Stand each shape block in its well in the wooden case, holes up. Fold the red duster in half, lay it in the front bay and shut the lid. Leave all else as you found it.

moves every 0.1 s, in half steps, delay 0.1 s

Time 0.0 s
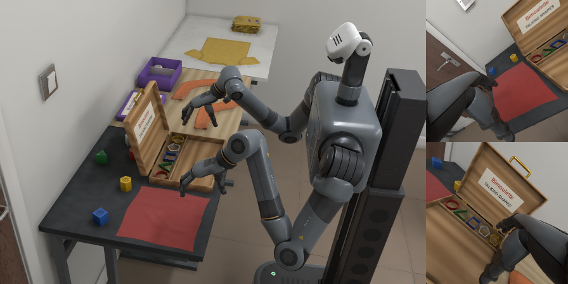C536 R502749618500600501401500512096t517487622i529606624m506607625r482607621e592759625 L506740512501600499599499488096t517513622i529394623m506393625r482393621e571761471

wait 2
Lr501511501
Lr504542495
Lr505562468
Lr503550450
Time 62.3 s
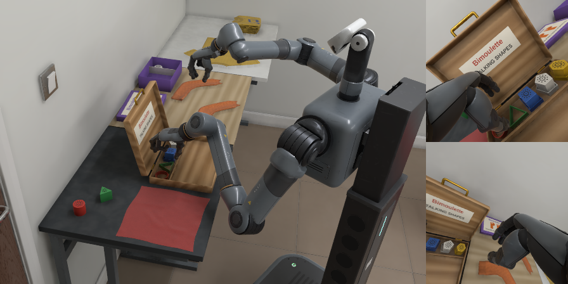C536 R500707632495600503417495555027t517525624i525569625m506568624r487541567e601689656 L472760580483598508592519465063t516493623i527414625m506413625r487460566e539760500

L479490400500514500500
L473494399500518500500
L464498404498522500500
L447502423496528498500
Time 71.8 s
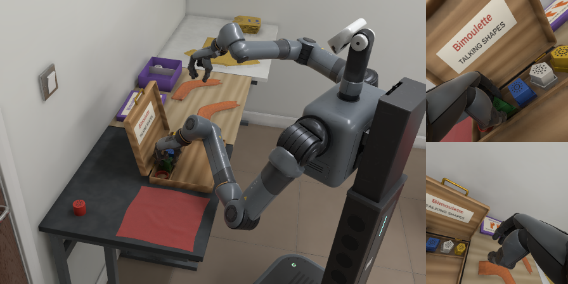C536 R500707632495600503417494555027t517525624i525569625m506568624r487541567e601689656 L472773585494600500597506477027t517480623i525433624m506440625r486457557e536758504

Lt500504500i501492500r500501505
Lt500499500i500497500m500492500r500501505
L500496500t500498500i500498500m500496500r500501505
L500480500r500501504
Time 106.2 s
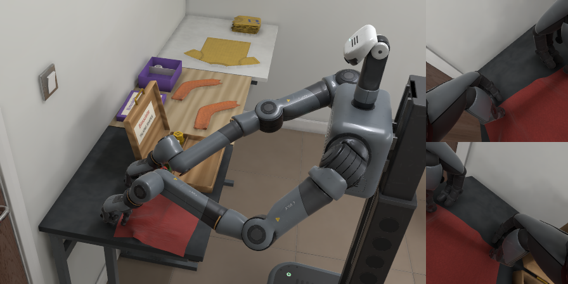C536 R449779551497600498403497524010t517535623i525561624m506561625r487540567e559712574 L438778513497600503597503476014t516470624i525439625m506439624r487460567e545744472

Lt501493498
Rt500500501
R508514499500500498500t500493500i501506500m500506500e493508530 L504506498t501501499i500495500m500495500
R516506497t500485500i501512500m500511500e489510575 L516502495t501510500i501489500m500490500
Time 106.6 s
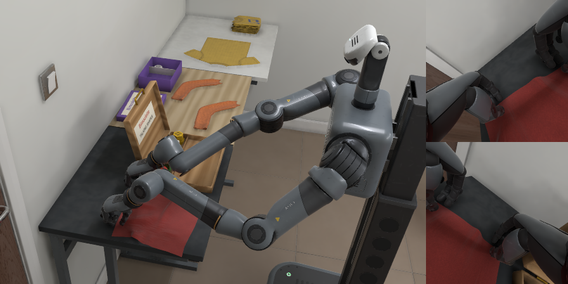C536 R449779551496600498403497524009t517535623i525561624m506561625r487540567e559712574 L438779513497600503597504476010t517465623i525439625m506439624r487460567e545744472

R522496496500500502500t500478501i501513500m500513500e490510591 L523498492t501517500i501487500m500487500
R526492496t499478501m500511500 L525494492t500518500
R541488494t499483500m500504500 L539490485t499515500
R565482490t499497500 L564482478t499506500
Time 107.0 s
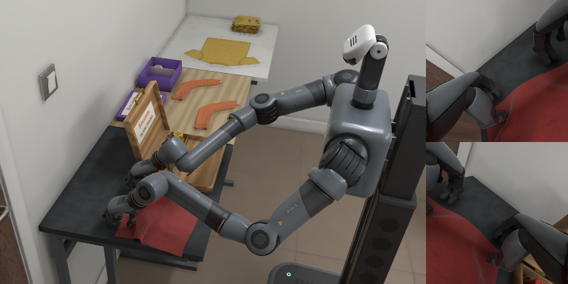C536 R454778550496600499403496524043t517515623i526575624m506576624r487540567e557713594 L443778511497600504597504476039t518481623i526426625m506425624r487460567e550747467

R585474488t500504500 L583476471t499500501
R593472488t500506500 L591472470t500497501
R596472486t500504500e514496566 L593472470t500497501
R594474486e513496553 L591474470
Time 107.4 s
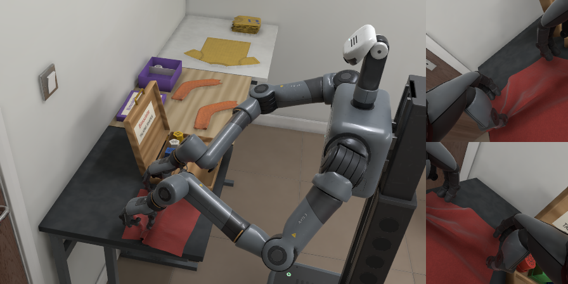C536 R469773548495600498403495524043t517516623i526575624m506576624r487540567e559714608 L459774506496600504597504476042t517483623i526425625m506425624r487460567e561752459

R594474486e514498545 L591476468
R594476486e515502537 L591476468
R592476486e513500531 L589474470
R587476488e510500523 L585476473
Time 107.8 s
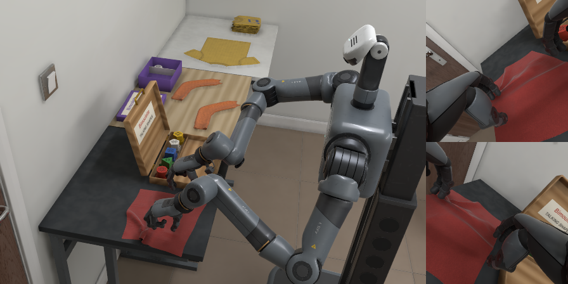C536 R493767544495600498403495524041t517518623i526575624m506575624r487540567e563714620 L481767498496600504597504476041t517482624i526425625m506425624r487460567e580755448

R575480489e509502517 L572480476
R559484491e505502510 L556486481
R537490495 L537490487
R516496497 L517496493
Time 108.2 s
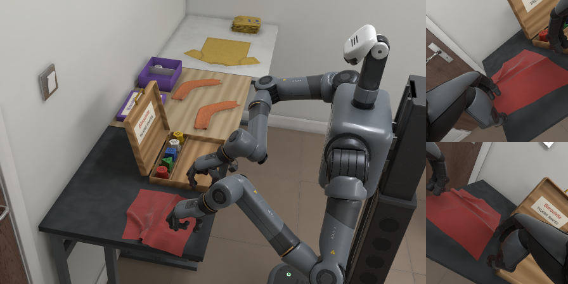C536 R506763542495600498403496524041t517518623i526575624m506575624r487540567e564714623 L495764494497600504597504476041t517482624i526425625m506425624r487460567e590755445

hold
hold
hold
L473504508t500495500i500505500m500504500
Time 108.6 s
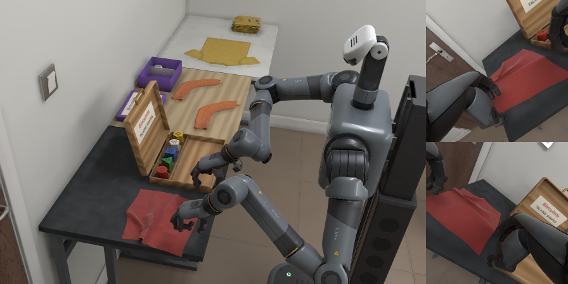C536 R508762542496600498403496524041t517518623i526575624m506575624r487540567e564714623 L497763493497600504597504476041t517482624i526425625m506425624r487460567e592755444

L442508515t500489500i499511500m500510500
L418512519t500488500i499512500m500511500
L404516522t500498499i500501499m500502500
L397516525t500495498i500503499m500502499r500500499
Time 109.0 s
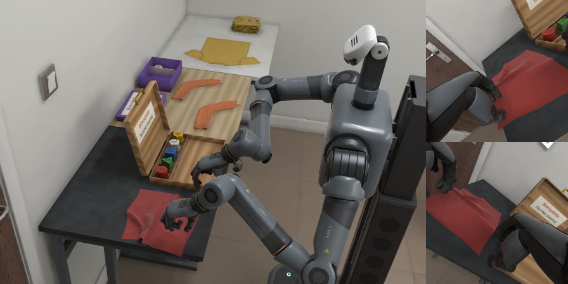C536 R508762542496600498403496524041t517518623i526575624m506575624r487540567e564714623 L483765496498600504597503476020t517471624i525436625m506434624r487460567e577754449

L397516525t500499500i500503500m500502500r500500499
L395516525t500498501i500503501m500504501r500499500
L397516525t500498501i500502501m500504501r500500501
L408516522t500497499i500502499m500502499
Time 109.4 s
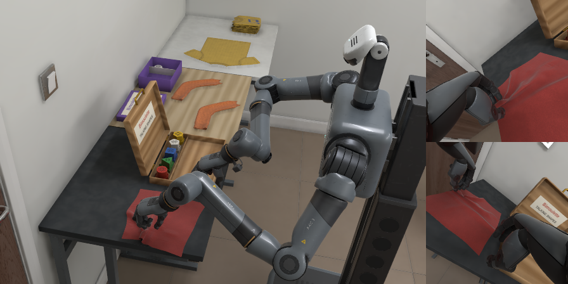C536 R508762542496600498403496524041t517518623i526575624m506575624r487540567e564714623 L460769501498600503597503476017t517470624i525437625m506436625r487459566e559750458

L422518519t501489497i499507498m500505498r500500498
L449526514t500499500i500501500m500501500r500500499
L475534506i500498501r500500501
L492542501r500500501
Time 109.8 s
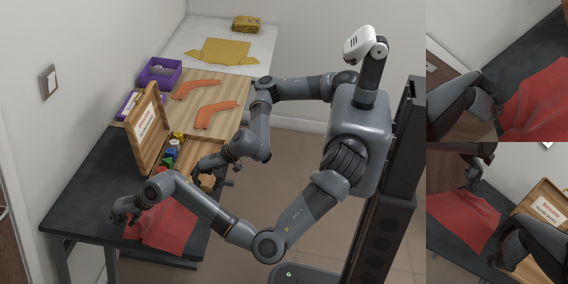C536 R508762542496600498403496524041t517518623i526575624m506575624r487540567e564714623 L446774505498600503597503476008t517464623i525441624m506440624r487460566e551747464

L498540500
L500526500
L500518500
L488518505
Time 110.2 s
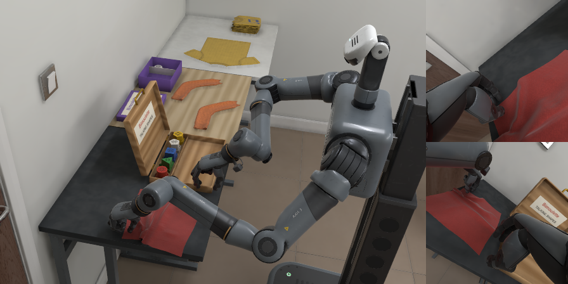C536 R509762542495600498403496524041t517518623i526575624m506575624r487540567e564714623 L445779505497600504597504476011t517467623i525439625m506439624r487460567e552748465

L475518512
L469518515t500498500
L464520517t501492499
R494502501 L464520519t503486498
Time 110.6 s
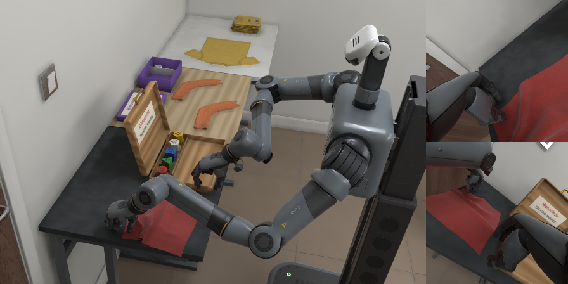C536 R509762541495600498403496524041t517518623i526575624m506575624r487540567e564714623 L441778507498600503597503476025t514480625i525439625m506439624r487460567e546744469

L464520519t504481497
L464520517t505478496
L467520515t506476496
L479520510t506476495
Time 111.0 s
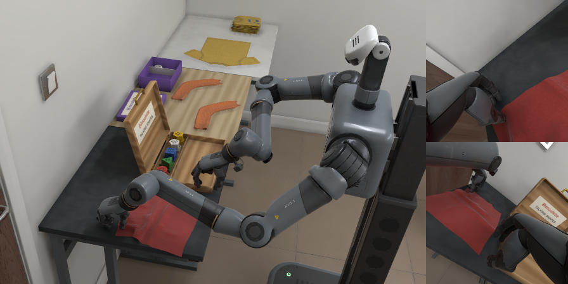C536 R509762542495600498403496524041t517518623i526575624m506575624r487540567e564714623 L435778510498600503597502476023t514478625i525439625m506439624r487460567e542741473

L492516505t506479495
L496494502t505483495
L498466500t503492497i500498500m500497500
L504444498t499513502i501492500m500491500
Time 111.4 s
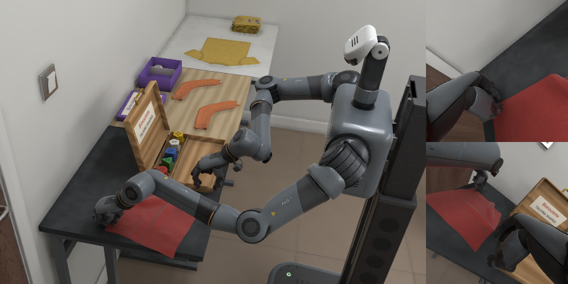C536 R508762542496600498403496524041t517518623i526575624m506575624r487540567e565714623 L432778512498600503597503476000t520455620i525439625m506439624r487460567e540740474

L519440494t497525504i501487500m500487500
L546458484t497523503m500489500
R500500498 L573480474t498514501m500494500
L589494470e563536441
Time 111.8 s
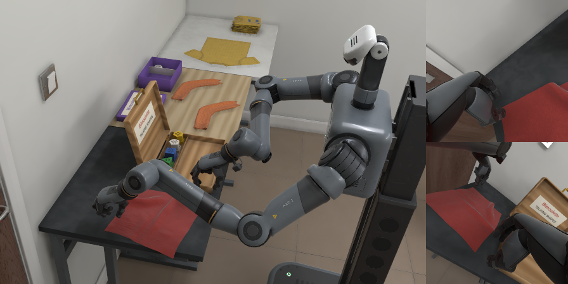C536 R508762542496600498403496524041t517518623i526575624m506575624r487540567e565714624 L437767510497600504597504476032t517475623i526427625m506427624r487460567e543741470

L595494468
L597494470
L599496471
L599496471
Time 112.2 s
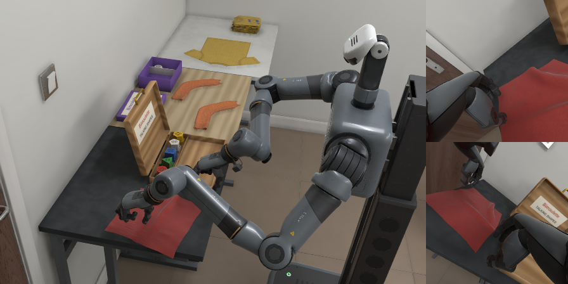C536 R508762541496600498403496524041t517518623i526575624m506575624r487540567e565714623 L457766503496600504597505477040t517481623i526425625m506425624r487460567e558749458

L597494468
L597494468
L597496468
L593496470
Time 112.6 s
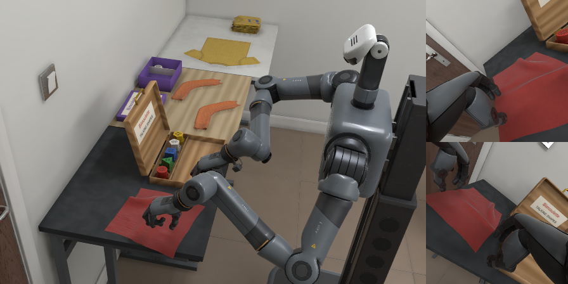C536 R508762542496600498403496524041t517518623i526575624m506575624r487540567e565714623 L478764496496600504597504476040t517481623i526425625m506425624r487460567e575753449

L585496473
L570496478
L552498485
L527500492
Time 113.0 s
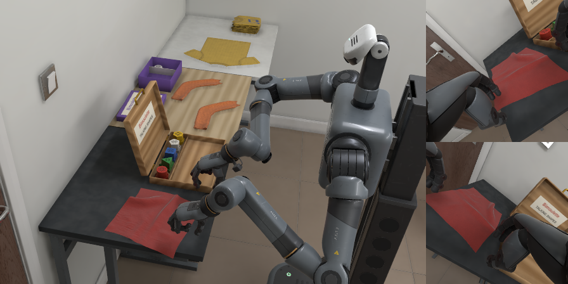C536 R509762542496600498403496524041t517518623i526575624m506575624r487540567e565714623 L497763491496600504597504476040t517481623i526425625m506425624r487460567e593754444

hold
L500500500
hold
hold
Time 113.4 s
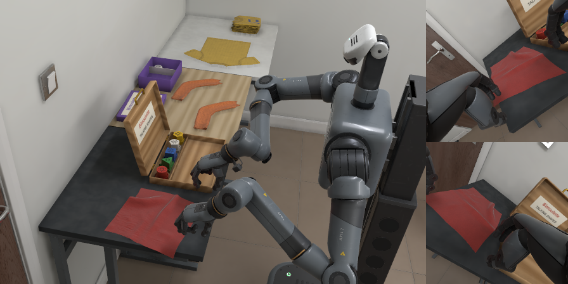C536 R508762542496600498403496524041t517518623i526575624m506575624r487540567e565714623 L500763490497600504597504476040t517481623i526425625m506425624r487460567e596754443

hold
hold
L500500498
hold
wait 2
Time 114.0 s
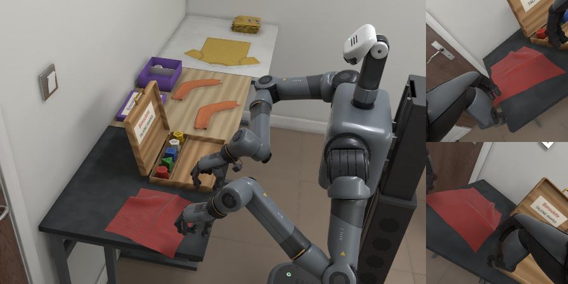C536 R508762542496600498403496524041t517518623i526575624m506575624r487540567e565714623 L500763489497600504597504476040t517481623i526425625m506425624r487460567e596754443

L471500507500502500500t500505500i500495500m500495500
R496500502500502500500t500497500i500504500m500504500 L440500515500506500500t500511500i501489500m500490500
R470502501500506500500t500491500i501509500m500509500 L416502519500510500500t500511500i501489500m500489500
R442504501500508500500t500489500i501511500m500511500 L402504521498512500500m500493500
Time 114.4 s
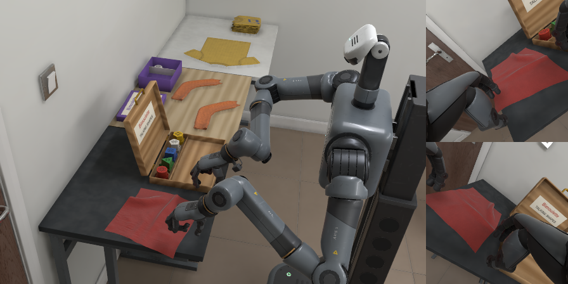C536 R506762542496600498403496526048t517515623i527579624m506580625r487540567e564714622 L489763492498600504596503472058t516490624i527416625m506416625r487460567e585753444

R418506501500512500500 L396508523500512500500
R405510502498516500500e478490454 L395512525500512500500
R403518503498516500500m500501500 L400518523500510500500
R409524504500512500500 L408522522500510500500
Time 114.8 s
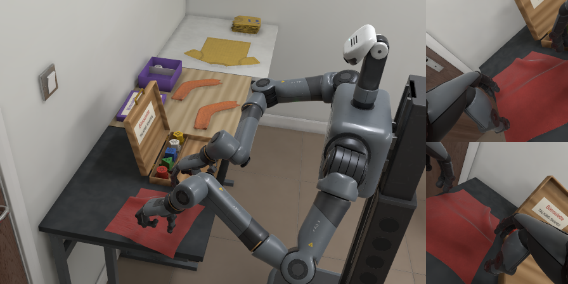C536 R486765542497600498407497536064t517507623i527587624m506587625r487540567e560712612 L466766497499600503593502464063t516493623i527413625m506413625r487460567e565749450

R433530504500510500500 L430528518500508502500
R458532502500510502500 L455528512500506502500
R482520502 L479518506500504502500
R496506502
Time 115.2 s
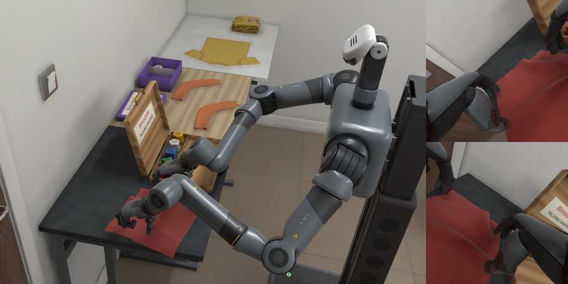C536 R476771543497600499409498542064t517506623i527587624m506587625r487540567e558714604 L455771500499600503591502459063t516493623i527413625m506413625r487460567e557747455

hold
hold
R502516502 L502516502
R503530506 L504530504
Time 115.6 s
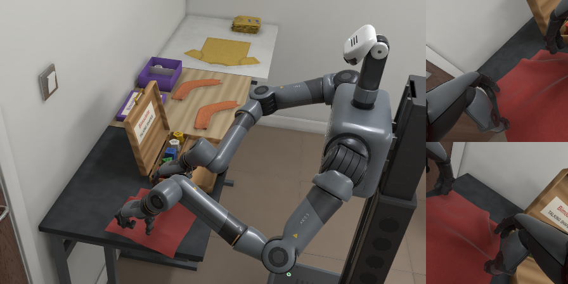C536 R476772543496600499409497542064t517506623i527587624m506587625r487540567e558715604 L455772500499600503591502459063t516493623i527413625m506413625r487460567e557747455

R503530506 L504530504
R502524504 L504524502
R502522500 L502522500
R500518500 L502522500
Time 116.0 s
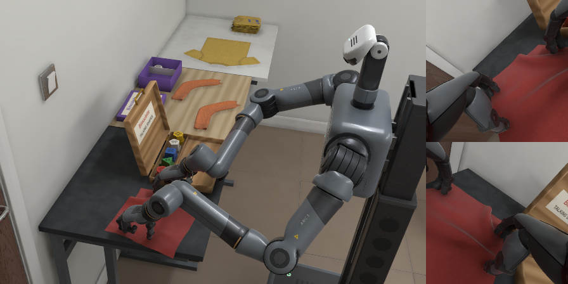C536 R476778544496600499409497542064t517506623i527587624m506587625r487540567e559718604 L456778500499600503591502459063t516493623i527413625m506413625r487460567e559749456

R500512500
L500512500
Rt500500501 Lt501501500
hold
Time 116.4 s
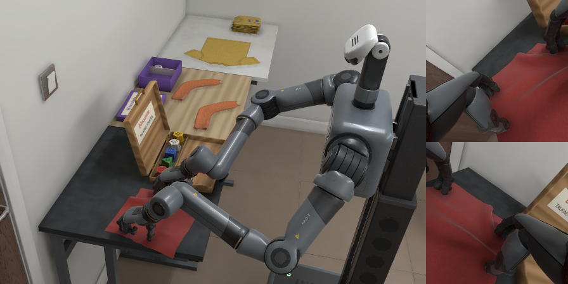C536 R477778544496600498409497542064t517507623i527587624m506587625r487540567e560718603 L456779501499600503591502459064t516493623i527413625m506413625r487460567e559749456

Rt500502501i500498500m500498500 L500512500t502499501i500501500m500502500
R498512502m500499500 L500514500
R498514502t501507500i500496500m500497500r500500499 L498516500502502500500t502497501i500502500m500503500
R498514502t501514499i500494500m500495499r500500497e500498502 L498518500t501495500i500501500m500501500
R496514502t501520498i499491500m500492499 L498518500t501488500i500504500m500504500r500500498
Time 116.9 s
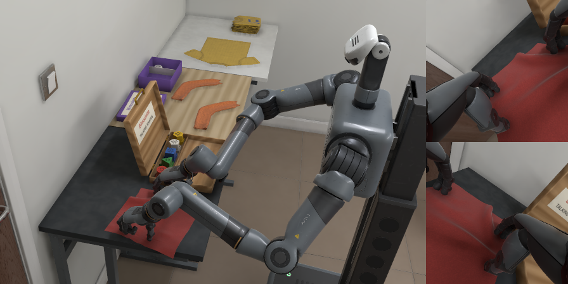C536 R477778544497600498409498541060t516508624i527584624m506585624r487540566e559717603 L456779501499600503591502458062t516493624i527415625m506415625r487460567e558749456

Rt502521498i499491500m500492499r500500497 Lt502481499i499507500m500507499r500500497
Rt502521497i499492499m500492499r500500497 L494518501t502479498i499508500m500508499r500500497
R489514507502500502500t502516498r500500497 Lt502478497i499507499m500507498r500500497
R489512509t501510499m500497500 L492518505502500502500t502478497i500507499m500507499r500500497
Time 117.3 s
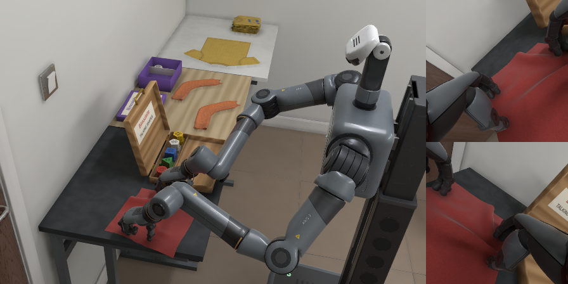C536 R477778543497600498409498541037t516521623i526573624m506575623r487540562e559717603 L456779500500600503591502459049t516488624i526422625m506423624r487459564e558749456

Rt501504500i500501501m500500501r500500501 Lr500500497
R491512507t500499501i500503501m500503501r500500503 L492516505t501486499
Rt500495501i500505501m500504501r500500505 Lt501493499i500499500m500499500r500500501
R492514505t500497501i500502501m500502501 Lt501498500i500498500m500497501r500500504
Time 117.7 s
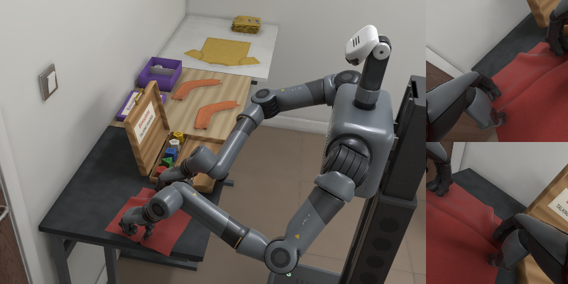C536 R476778544496600498409497541038t517520623i526574625m506575624r487540563e559717604 L456779501499600503591502459036t516480623i526428624m506429623r487459560e558749456

Rt499498500i500501500 L494518503502500502500t501501501i500497501m500496502r500500506
R496514504t499501500i500498500m500498500 L494516501t501499501i500499501m500498502
R496514504502500502500t499505500i500497500
Rt500510499i500496499m500497499r500500498 L496518500t502492499i500503499m500503499
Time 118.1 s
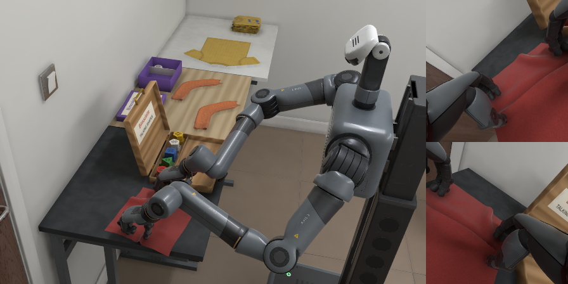C536 R476778544496600498409497541042t518517623i526575625m506576625r487540566e559717604 L455779501498600503591503459042t515484624i526425625m506425625r487460566e558749457

R496514504t501516498i500494499m500495499r500500497 Lt502485498i500506499m500506498r500500497
R493514505t501516498i500494499m500495499r500500497 L496518502t503478496i499509499m500509498
Rt501518497i500494499m500494499r500500497 L494518501502500502500r500500497
R489514507r500500497 L492518503t502480496i500506499m500506499r500500497
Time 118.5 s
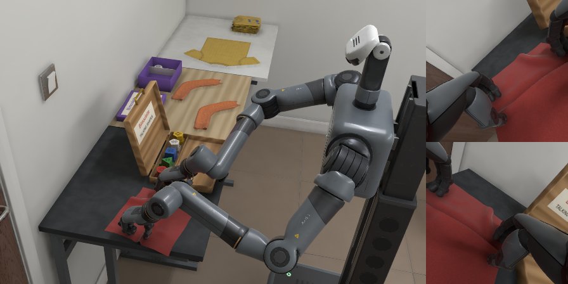C536 R476778544495600498409497541031t517522623i526569624m506571624r487540564e559717604 L455779501499600503591503459032t516479623i526431624m506431623r487459564e558749456

Rt501515496i500495499m500495499r500500497 Li500505499m500504499r500500497
R491512507502502502500t501510498i500497500m500497500r500500497 L494514503m500504499r500500497
Rt501510498i500496500m500496500r500501497 Lt501495499m500502500r500500497
R493510505t500504499i500498500m500498500 L494512501t500498500m500501501
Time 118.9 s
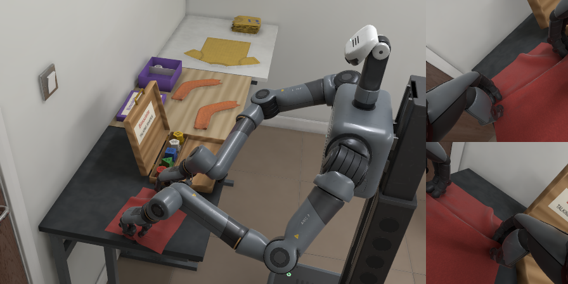C536 R475779544495600498409496541013t517534621i525563623m506565623r487540559e559717603 L455779501498600504591504459009t517464620i525438623m506438622r487459560e558749457

R492510505502500500500t500505500i500498500m500498500r500501498 L494512501502500502500r500499498
Rt501506499i500498500m500498500r500501499 Lt500497500i500501500m500501500
R493510505502500502500t501510497i500496499m500496499r500501499 Lt501494499i500502500m500503499r500499499
Rt501511497i500495499m500496499r500501499 L494514501t501492498i500503500m500503499r500499499
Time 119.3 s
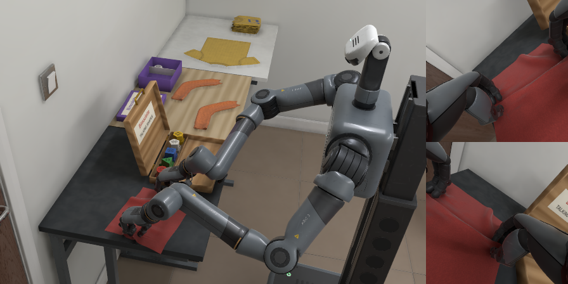C536 R475779545494600499409495541008t517537621i525560623m506562623r487542557e559717603 L454779501496600505591505459009t517465621i525439623m506439623r487458558e558749457

R493510505m500497499 L494514501500500500500t501489497i500504499m500504499r500499499
R494508503502502500500t500506499i500497500m500497500 L494514501500500502500t501489497i500504499m500503499
R493508505t501507498i500496499m500497499 Lt501491497i500503499m500503499
R493508505502500502500t501508498m500497500 Lt501492498i500503500
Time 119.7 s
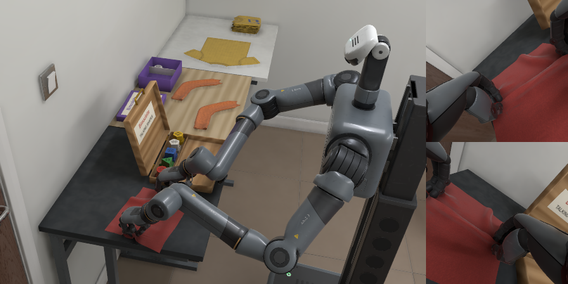C536 R475779545493600500409494541000t518542620i524557623m506558622r486543556e559718603 L454779502495600505591506459000t518459620i525443622m506443621r486457557e559749457

Rt501508497i500495499m500497499 L496512502502500502500m500502500
R493508505t501509497 L494512501t501492497i500504499m500502500
R492508505502502502500i500494498m500497499 Lt501491497i500505499m500503500
L494512501500500502500
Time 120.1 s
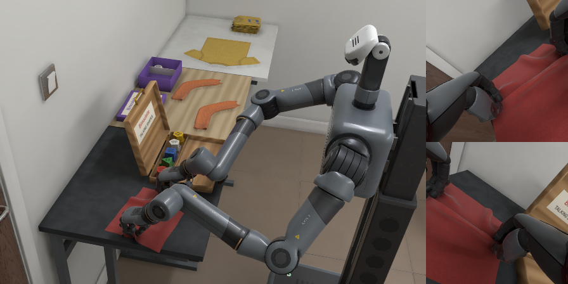C536 R474779545492600500409492541000t518542621i524557623m506556622r486543556e559718603 L454779502494600506591508459000t517458620i524443623m506445621r486457557e559750457

R494508503502500502500t501510497m500497499 L494512501502500502500
R493508505502500502500i500494498 L496512500502500502500t501490497i500506498m500503499
R493510505502502504500 L496512500502500504500
R493510505502502504500i499493498m500496499 L496512502502500504500
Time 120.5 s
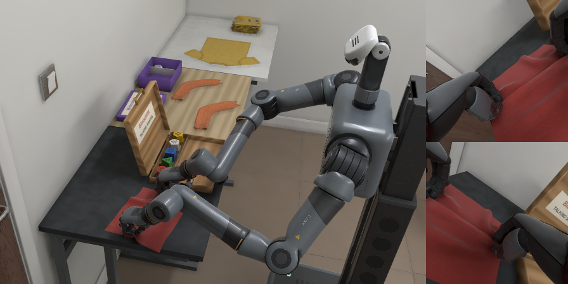C536 R474779545489599501409490541000t517543621i524557623m506556622r486543556e559718603 L453779502492599507591510459000t517457621i524444623m506445622r486457557e560750457

R494510503
R494510503502500500500t501510496
Rt502511496i499492498
R494510501
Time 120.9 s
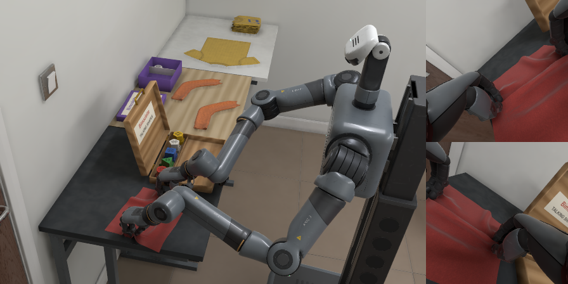C536 R474779545487599502410488541000t517543621i524556624m506555623r486543556e559718603 L453779502490599507590512459000t517457621i524444623m506445622r486457557e561751457

Rm500496498 L496514504
R494508501t502512495m500495498 L498510504
R494490501 L498494504
R496470502 L498474502
